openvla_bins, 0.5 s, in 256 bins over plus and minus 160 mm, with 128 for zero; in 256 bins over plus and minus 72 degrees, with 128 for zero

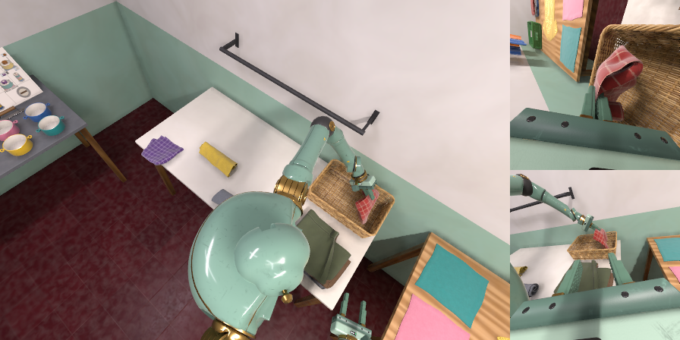R 341 449 857, 40 -64 65, 91 38 -17, 48. L 569 133 1227, 55 77 33, -54 2 84, 3. Base. Camera 1288, 6 -51 -86

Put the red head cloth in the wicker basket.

128 128 128 128 128 128 112 141 147 140 131 125 131 1 128 128 128
